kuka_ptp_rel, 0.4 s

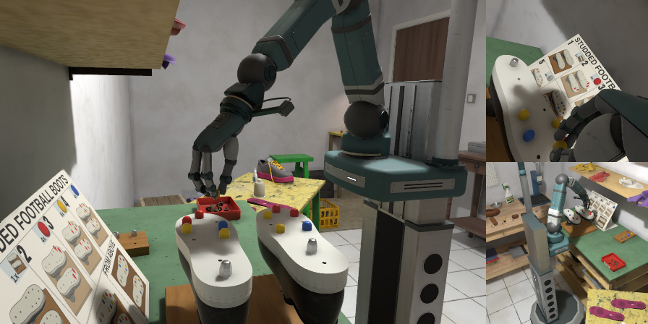R joints -29 19 112 12 0, 537 281 243, 0 0 -100, 87 48 0, 9, tips 16 35 124, 23 58 125, 6 59 125. Torso joints 713. Base. Camera 637 882 409, -24 -95 -19, -97 24 1

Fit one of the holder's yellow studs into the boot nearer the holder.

PTP_REL {A1 -0.20, A2 0.90, A3 0.40, A4 -1.27, A5 0.15}
GRIP(0.0)
